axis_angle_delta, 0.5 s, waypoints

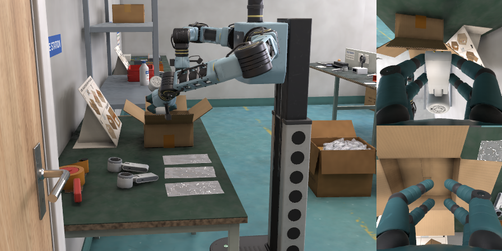R 336 -174 1010, 0 1 -100, 0 100 1, 15, tips 19 -16 131, 19 16 131, -19 16 131, -19 -16 131. L 444 127 986, 16 -85 -51, 98 19 0, 30, tips 19 22 130, 19 -25 131, -19 -25 131, -19 22 130. Base. Camera 475 1770 1328, -8 -97 -25, -100 9 -1

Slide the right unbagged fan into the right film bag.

right position: -0.2 0.5 0.2; rotation: -0.88 -0.48 0.05 0.3; gripper: 1.6; thumb: 0.0 0.0 0.0; index: 0.0 0.0 0.0; middle: 0.0 0.0 0.0; ring: 0.0 0.0 0.0
left position: -0.2 0.5 0.0; rotation: -0.92 -0.38 0.06 0.4; gripper: 1.5; thumb: 0.0 -3.1 -1.6; index: 0.0 4.8 -3.1; middle: 0.0 4.8 -3.0; ring: 0.0 -4.3 -2.8
base: -4.4 11.9 -0.1
